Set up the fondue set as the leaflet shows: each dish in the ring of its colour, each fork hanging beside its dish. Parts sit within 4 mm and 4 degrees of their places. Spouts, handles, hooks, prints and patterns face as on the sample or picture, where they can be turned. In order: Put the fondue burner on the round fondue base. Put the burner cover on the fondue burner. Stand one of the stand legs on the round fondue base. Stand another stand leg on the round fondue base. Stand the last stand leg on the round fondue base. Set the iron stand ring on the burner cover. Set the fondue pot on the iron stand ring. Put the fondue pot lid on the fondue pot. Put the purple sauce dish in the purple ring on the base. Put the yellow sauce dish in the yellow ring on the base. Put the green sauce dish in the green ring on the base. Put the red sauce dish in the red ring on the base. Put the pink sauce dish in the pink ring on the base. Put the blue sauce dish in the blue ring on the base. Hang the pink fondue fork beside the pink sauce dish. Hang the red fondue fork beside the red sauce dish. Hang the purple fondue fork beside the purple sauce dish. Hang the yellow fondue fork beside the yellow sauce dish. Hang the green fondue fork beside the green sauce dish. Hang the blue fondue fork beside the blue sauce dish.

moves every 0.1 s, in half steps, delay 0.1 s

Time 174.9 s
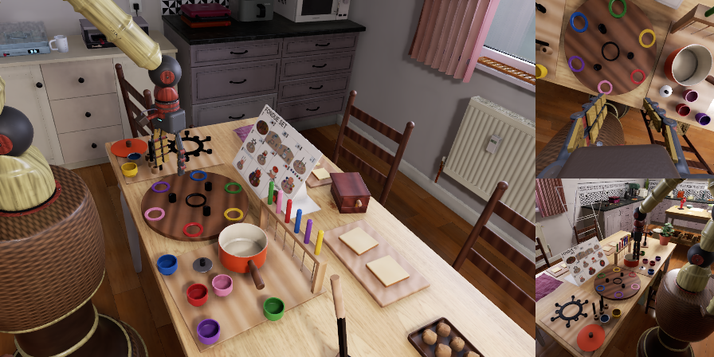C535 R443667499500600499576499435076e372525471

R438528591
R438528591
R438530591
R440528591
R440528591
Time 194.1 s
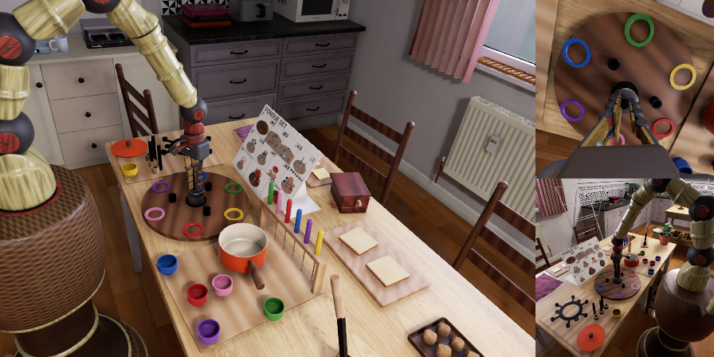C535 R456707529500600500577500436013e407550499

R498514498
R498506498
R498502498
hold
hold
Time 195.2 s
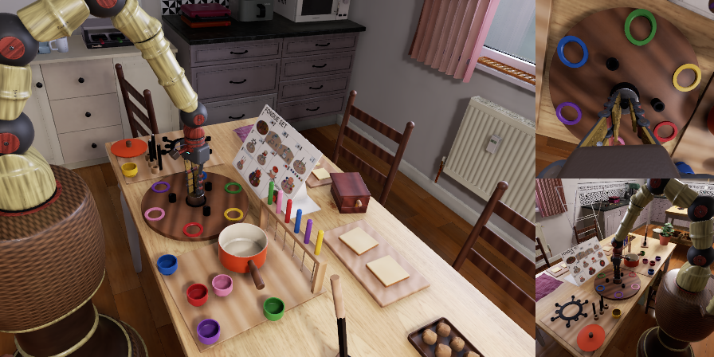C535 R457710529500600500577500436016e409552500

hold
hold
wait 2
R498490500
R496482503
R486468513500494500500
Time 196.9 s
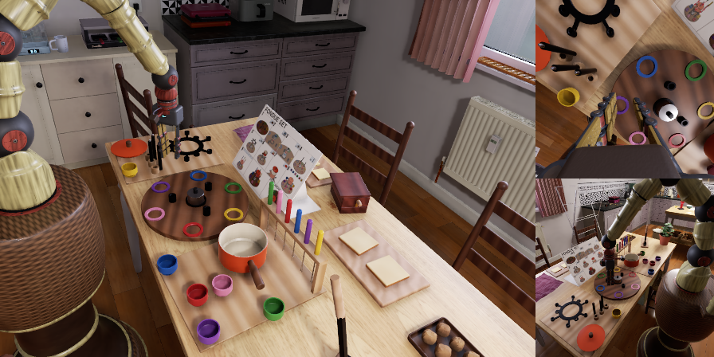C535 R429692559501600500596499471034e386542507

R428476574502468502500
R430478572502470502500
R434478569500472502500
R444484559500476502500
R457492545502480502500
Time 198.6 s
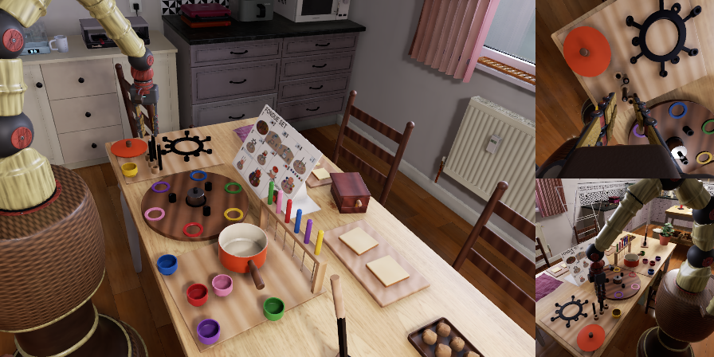C535 R404690585501600500600499508034e375544519

hold
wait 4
R500502498
R500510498
R500526498
R500540498
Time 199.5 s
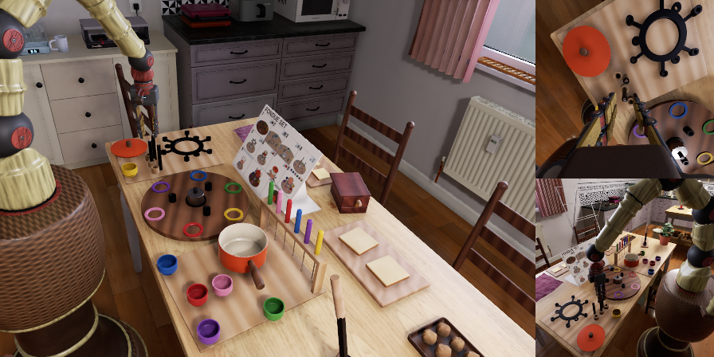C535 R404691585501600500600499508034e375544520

R500552498
R500556498
R499546496
R502530498502500500466
R502514498
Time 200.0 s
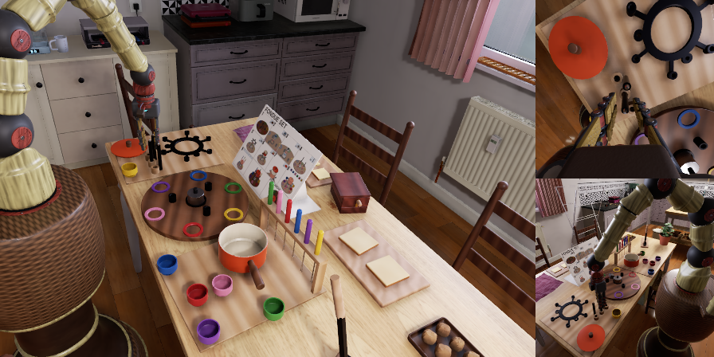C535 R404703585500600499600500508034e378552527

R499506496
R499500496
hold
hold
hold
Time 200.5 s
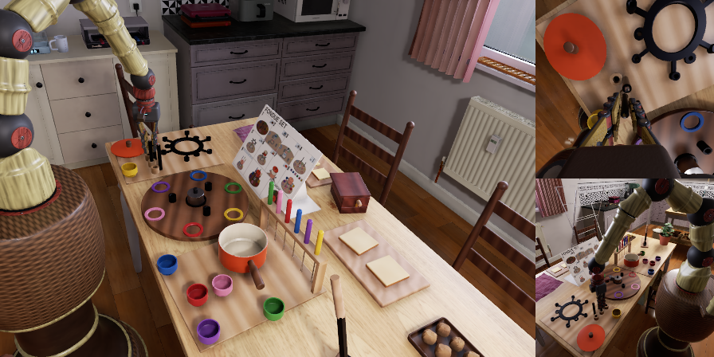C535 R404707586501600500600499508017e379553528

hold
R500490498
R500478498
R500454498
R501432496
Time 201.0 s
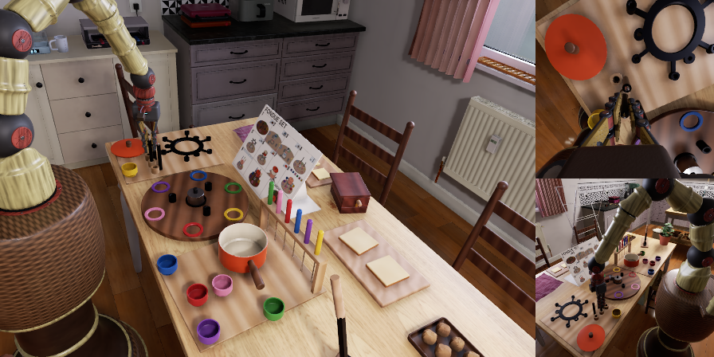C535 R404706586500600500600499508013e379552527

R503410495
R504398491
R508394480498500502500
R516402468
R527434450498502500500
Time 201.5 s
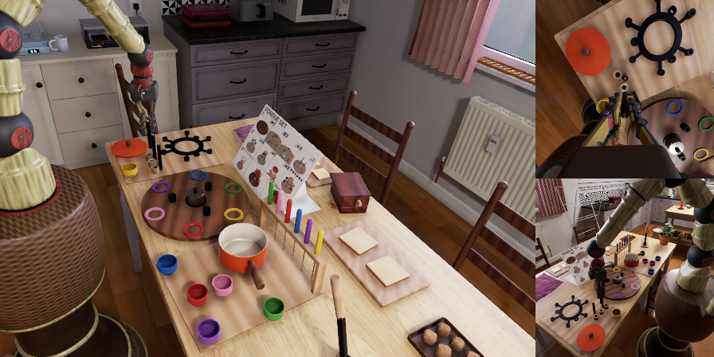C535 R405683584500600501600500508012e374540515

R537468436
R544502421500504500500
R551518411500504500500
R551526403498504500500
R553526403498504498500
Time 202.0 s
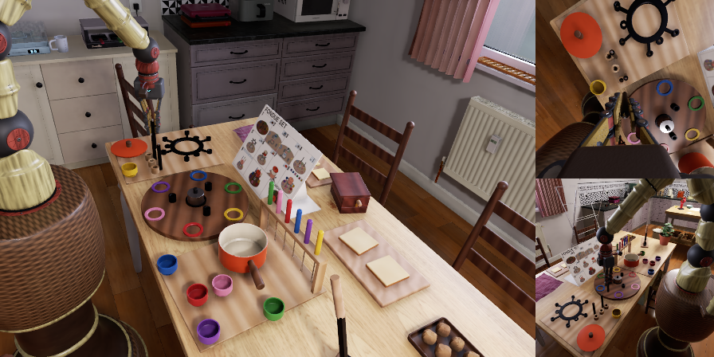C535 R414676569500600501600500506012e375534502

R553528403500504498500
R551528403500504498500
R551528403498504498500
R552528407498504498500
R546528420
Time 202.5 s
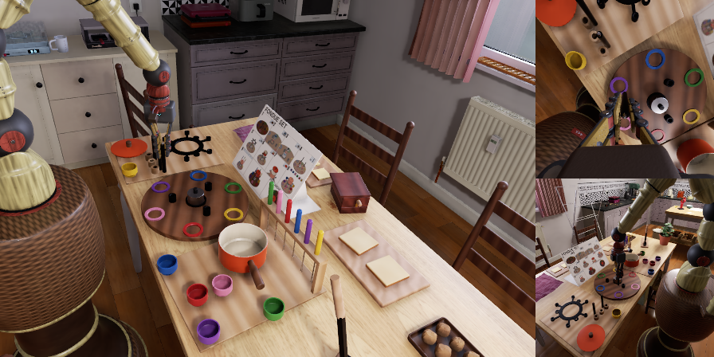C535 R429685541499600501600501502012e382535494

R533526435498502498500
R519526462
R509526484
R501520496
R498510498
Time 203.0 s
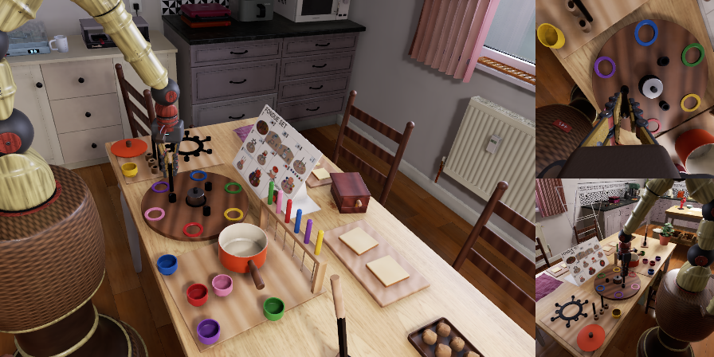C535 R437693527500600500600500500012e389538492

R498502498
hold
hold
hold
hold
R498496500
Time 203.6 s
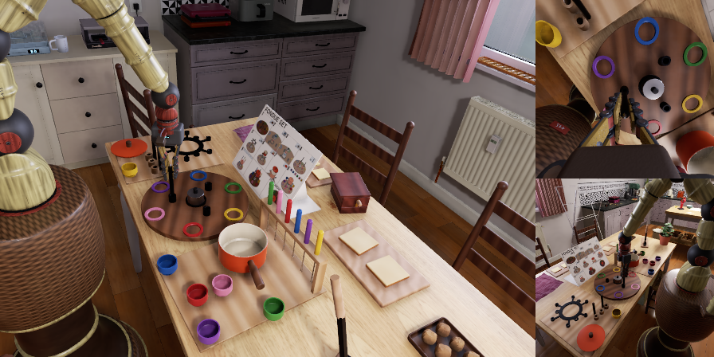C535 R437695527500600500600500500012e390539493

hold
hold
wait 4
R498502498
R498508498
R497516496
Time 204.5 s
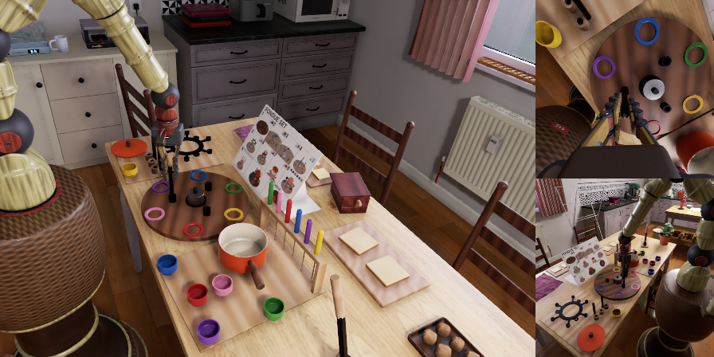C535 R436696527500600500600500500012e390539493

R498522498
R498524498
R497526496500500500500
R497520496
R499512496
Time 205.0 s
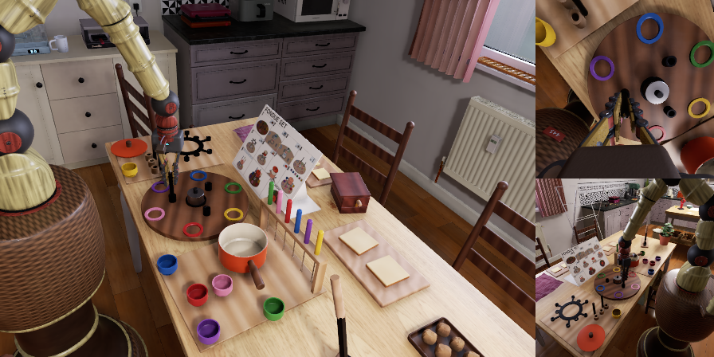C535 R436702528500600501600500500012e393542495

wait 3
R497500496
hold
R499500496
R499502496
hold
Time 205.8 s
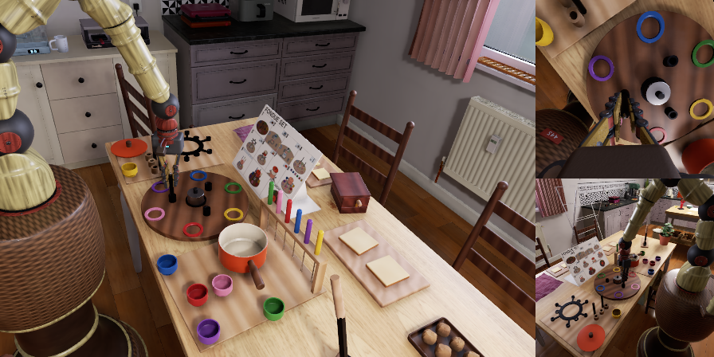C535 R436703528500600501600500500012e394543496

hold
R497500496
R497498496
hold
R499496496
hold
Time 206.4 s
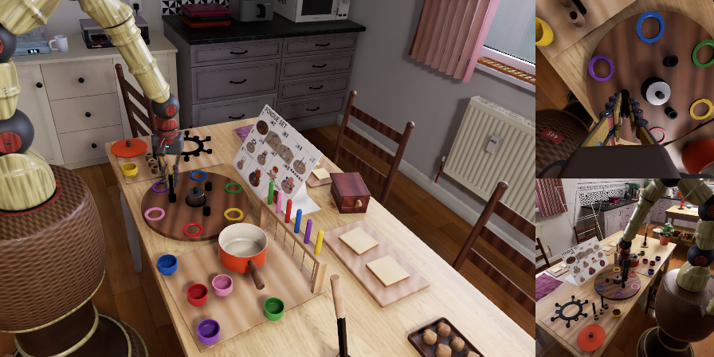C535 R436703528500600501600500500012e394543496

hold
R497496496498500500513
hold
hold
hold
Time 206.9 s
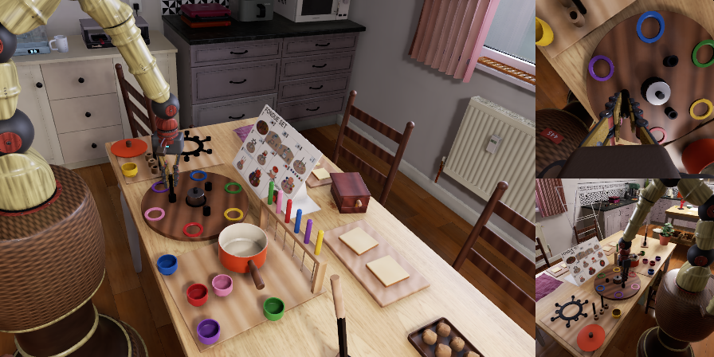C535 R436703527500600501600500500014e394543496

hold
hold
hold
hold
hold
R500488498
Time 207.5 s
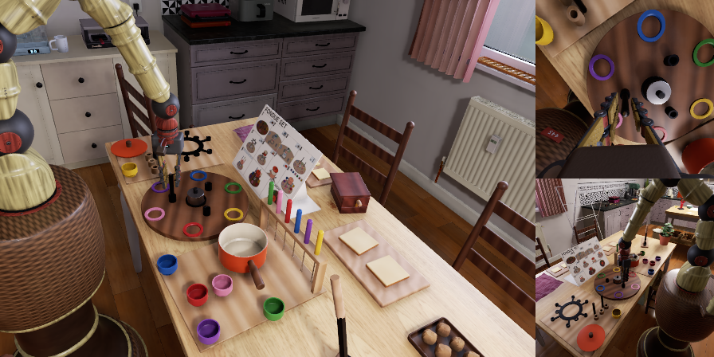C535 R436703527500600500600500500026e394543496

R500476498
R500450500
R498424502
R495402507500502500500
R492394512500502500508
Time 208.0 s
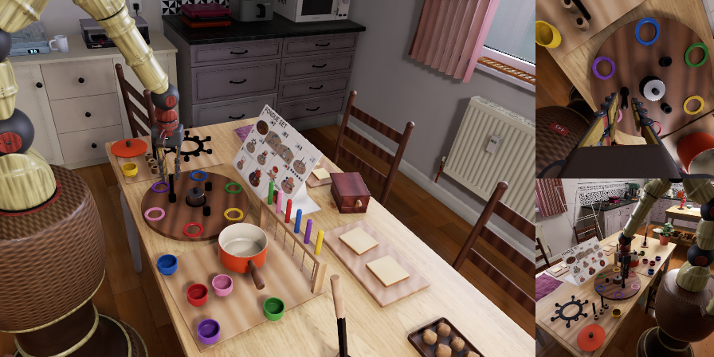C535 R436694528500600500600500500026e389538492

R488396525500502500500
R483410538500504502500
R474446558498506502500
R469484573498508502500
R463512586500508502500
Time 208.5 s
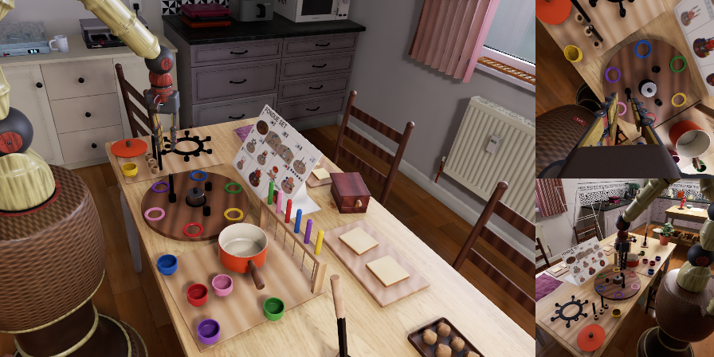C535 R432671536501600500600499497028e376529486

R459522595502510500500
R454526600502510500500
R454526600502510502500
R455530598502510502500
R458532593502510502500
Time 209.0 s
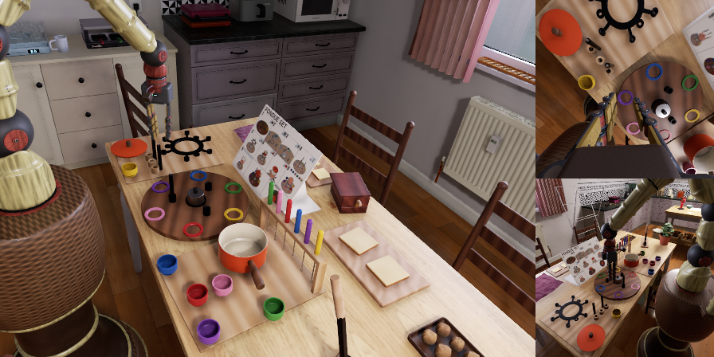C535 R422676562500600499599499488034e377534500

R465532576502508502500
R475532553
R488534525502502500500
R497536505
R500526498
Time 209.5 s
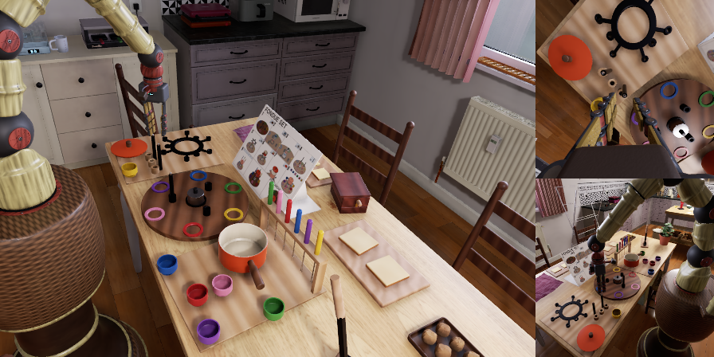C535 R414685579500600499598500483034e379541514

R500514498
hold
hold
R500498498
hold
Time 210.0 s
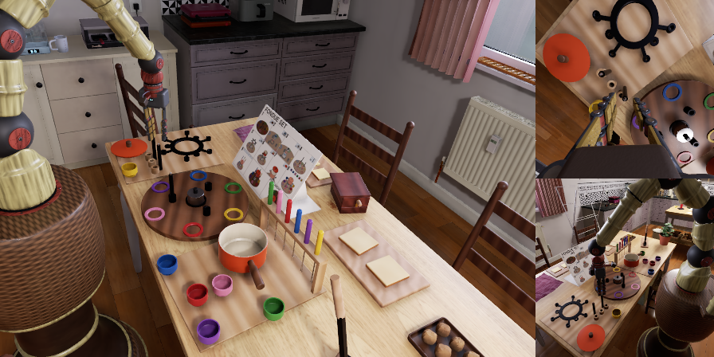C535 R414689579500600500598500483034e380543516

hold
hold
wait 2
R501496496
hold
R501496496
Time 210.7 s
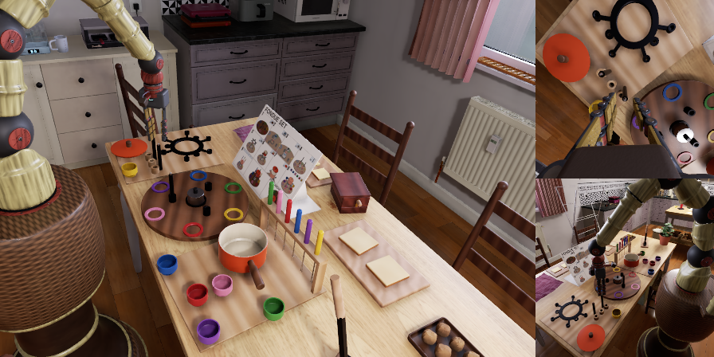C535 R414690579500600500598500483034e380543516

hold
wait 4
R499502496
R499508496
R499526496
R499542496
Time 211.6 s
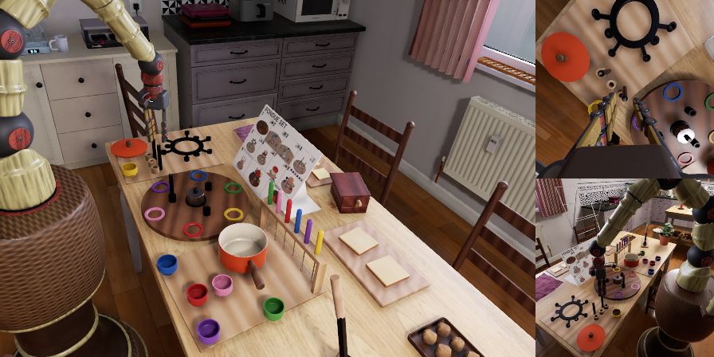C535 R414691579500600500598500483034e380544517

R499556496
R500560498
R499550496
R499532496502500500466
R499516496
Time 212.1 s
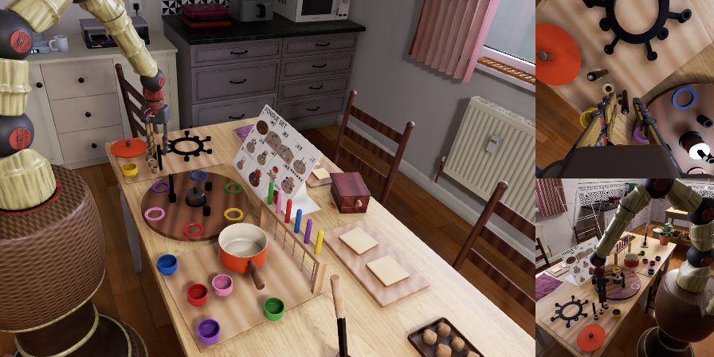C535 R414706579500600500598500483034e384551524

R499506496
hold
hold
hold
hold
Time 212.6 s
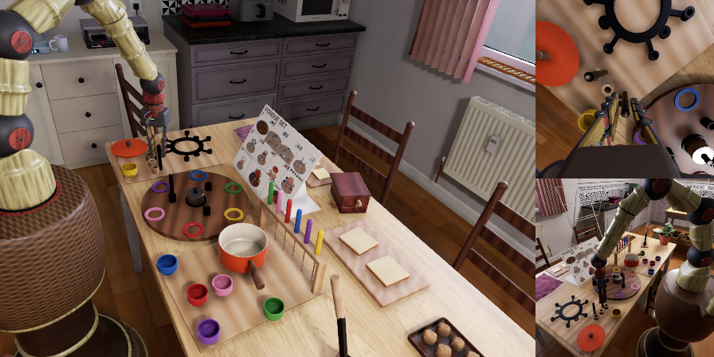C535 R414708579500600500598500483024e384553525

hold
hold
R502490498
R502478498
R500458498
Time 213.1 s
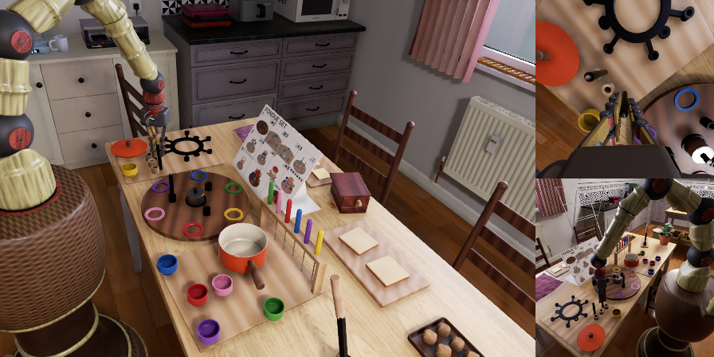C535 R414707579500600500598500483012e384553525

R501444496
R511442484
R525450469500502502500
R543460447
R558466428498502500500
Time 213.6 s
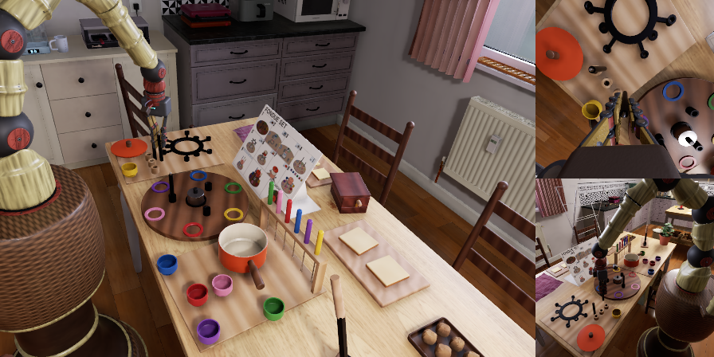C535 R416695576500600501598500482012e382545517

R566472416498504500500
R567478414
R567484414500502498500
R567484414500504498500
R567486414
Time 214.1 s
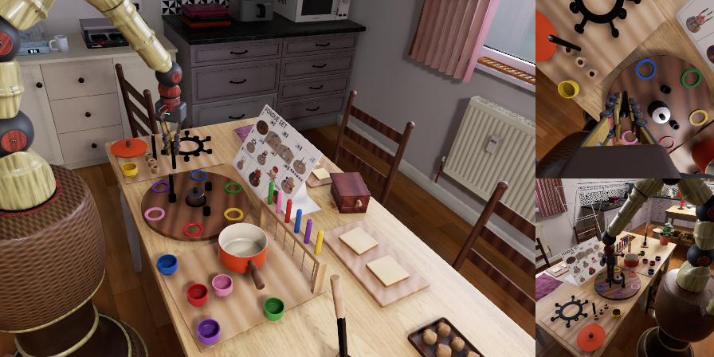C535 R433689556499600501598501480012e388540504

R569486414498502498500
R569486414498504498500
R570486416
R569490414498504498500
R567492414
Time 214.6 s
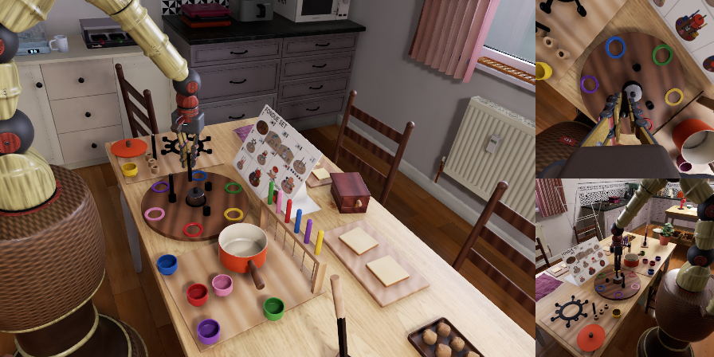C535 R453686531499600501597501476012e394539493

R564496419498502498500
R558502428500502498500
R541514448
R523524469498502498500
R510532488
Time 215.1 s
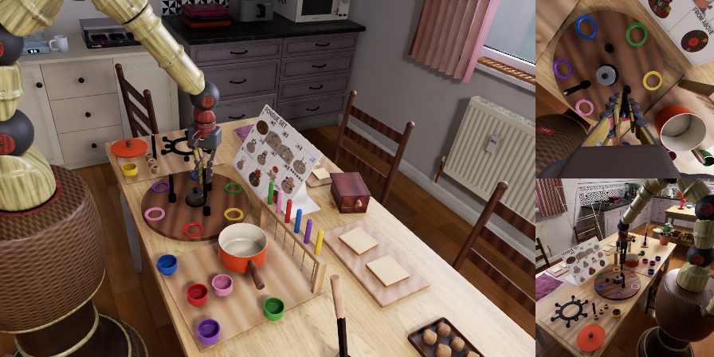C535 R467688513499600501597501474012e402540485

R500536498
R496526501
R498512500
hold
hold
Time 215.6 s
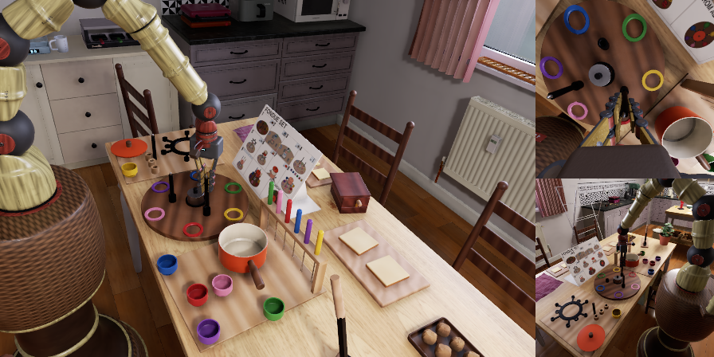C535 R468695512500600500596500474012e407544487

hold
hold
R496496501
R494496503
hold
hold
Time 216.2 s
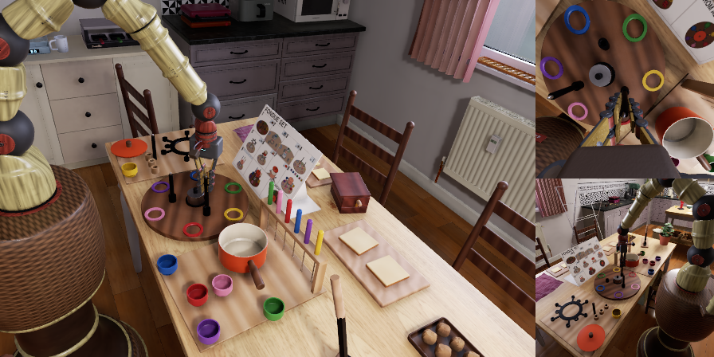C535 R468695513500600500596500474012e407545487

hold
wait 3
R498502498
R498508498
R498514498
R498516498
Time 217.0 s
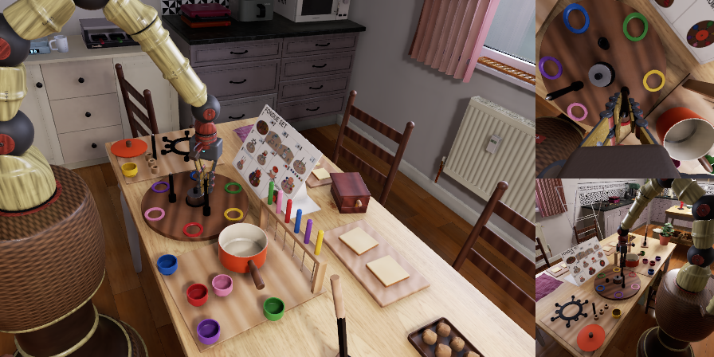C535 R468697513500600500596500474012e407545487

R498520498
R498524498
R498524500
R498520500
R498512500
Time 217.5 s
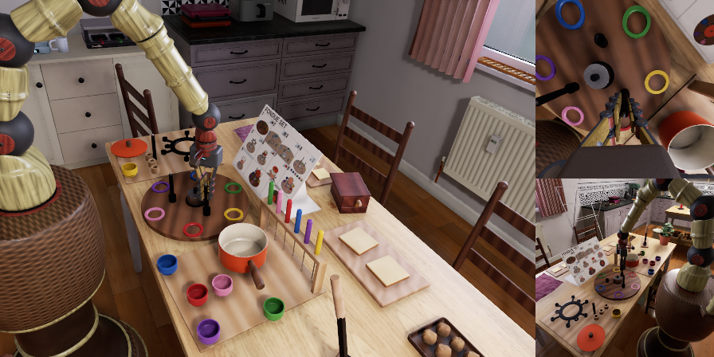C535 R468703513500600500596500474012e411549489

R498508498
hold
hold
R496508501
hold
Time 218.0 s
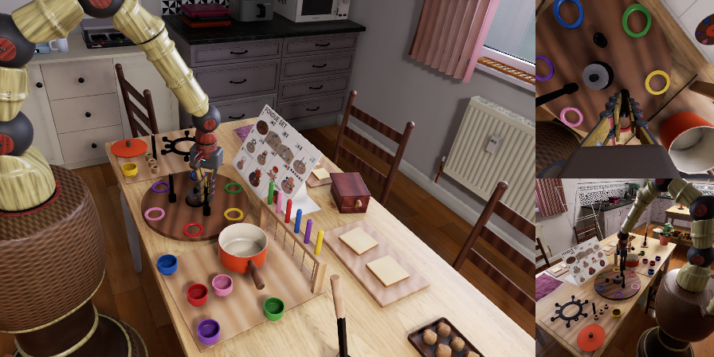C535 R468704512500600500596501474012e412550489

R496510499
R498512498
hold
hold
R496508499
R496502499
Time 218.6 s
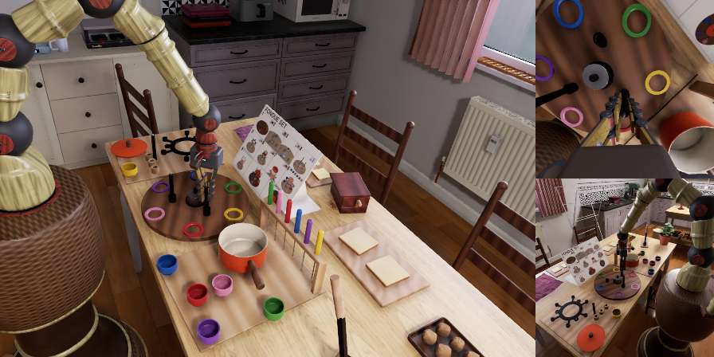C535 R468704513499600500596501474012e412550489

R496500499
R496496499
hold
hold
hold
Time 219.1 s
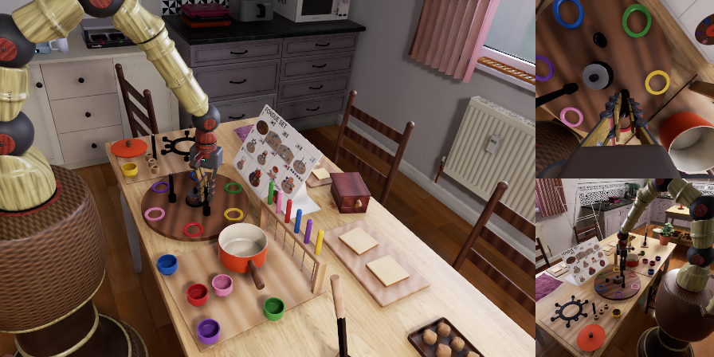C535 R468704513500600500596500474012e412550489

hold
hold
hold
R496496499500500500513
hold
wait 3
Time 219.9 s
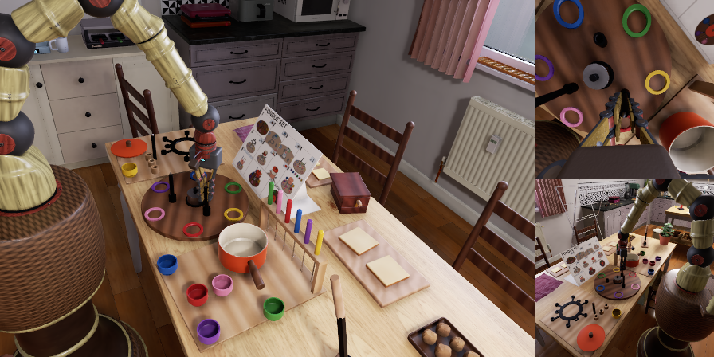C535 R468704512500600500596500474013e411549489

hold
hold
hold
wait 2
R498488498
R498476498
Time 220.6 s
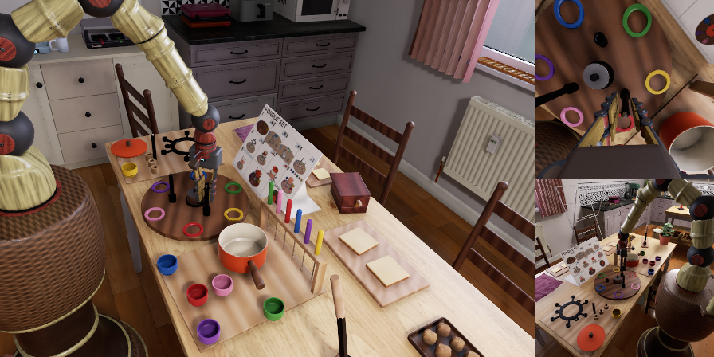C535 R468704512500600500596500474025e411549489

R498452500
R496428503
R491406508
R484396513500500500509
R478398526
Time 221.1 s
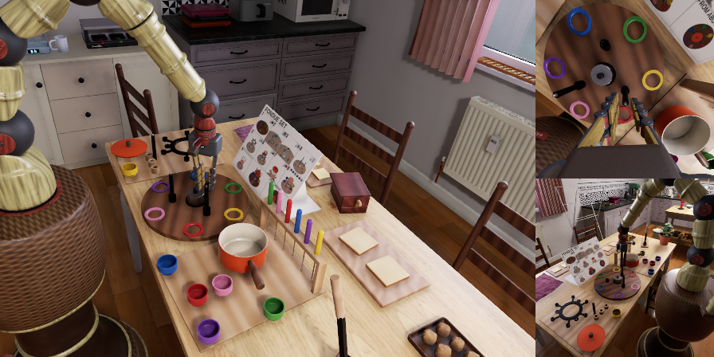C535 R467690513500600500596500474025e403542486

R469412538
R455448555500502502500
R446480569
R437500579500502502500
R433506586500504502500
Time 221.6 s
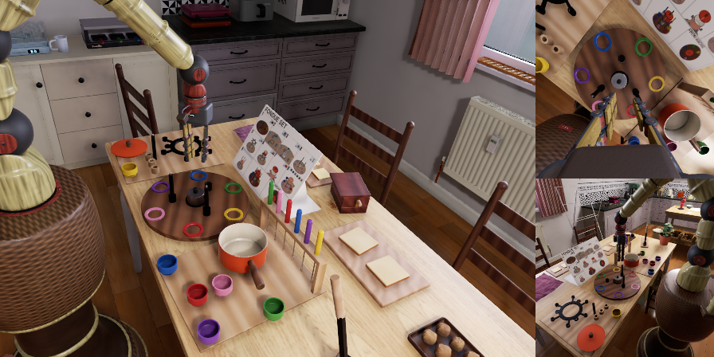C535 R458673525500600500596500473034e390534486

R429508587
R429510587
R431510586502502500500
R431510586502504502500
R431508586
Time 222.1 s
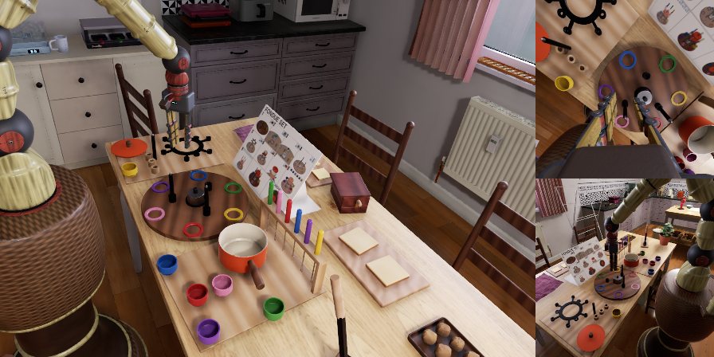C535 R441675548501600500596499471034e384534495

R431508588500502502500
R431510588
R431510586502502502500
R430510584502504502500
R433510586
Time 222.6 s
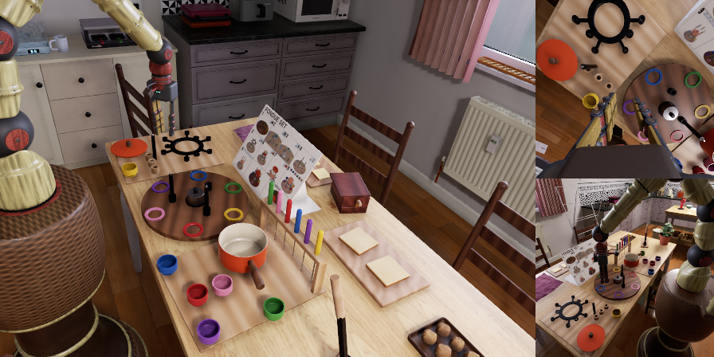C535 R424678569500600499595499469034e380538507

R434514584502502502500
R439518578502502502500
R450520560502502502500
R465522541
R483528517
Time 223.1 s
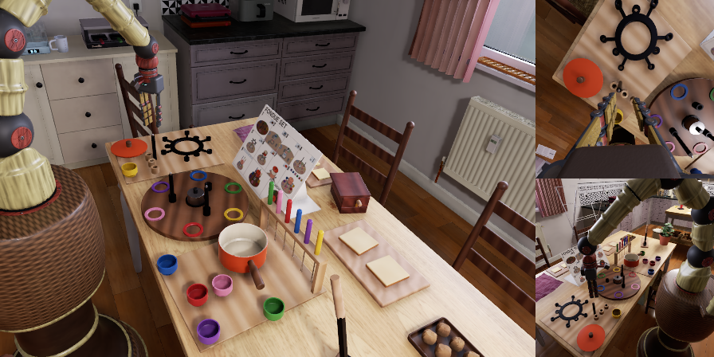C535 R407682592500600499594499466034e375543520

R496532503
R502524498
R502512498
R500504498
hold
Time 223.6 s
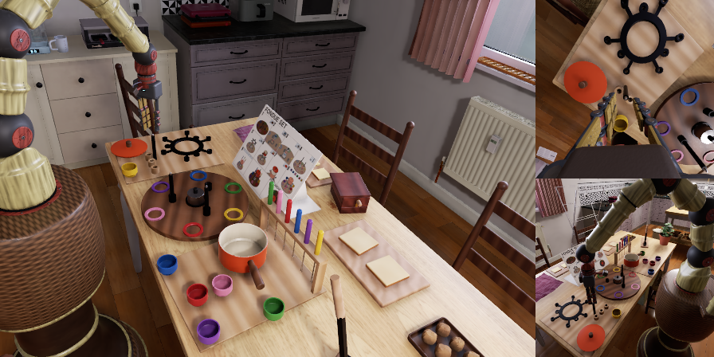C535 R404689596500600500594500466034e376547525

hold
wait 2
R501496496
R503496495
R503496495
hold
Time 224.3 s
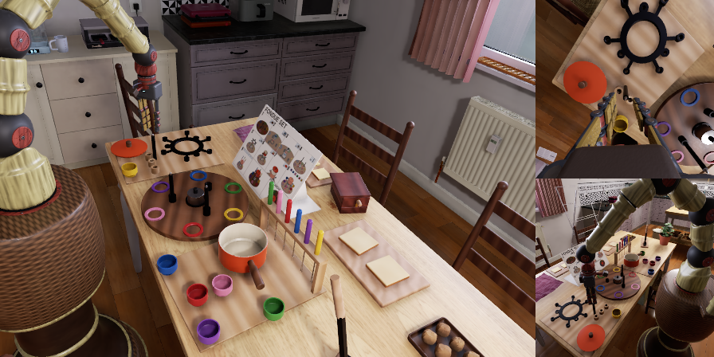C535 R404689596500600500594500466034e376547525

hold
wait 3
R502502498
R502508498
R501526496
R501542496
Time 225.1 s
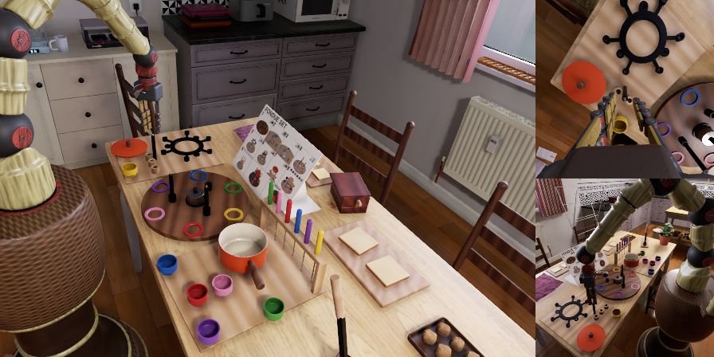C535 R405691596500600500594500466034e376548526

R501556496
R500560498
R500548498
R500532498502500498466
R499516496
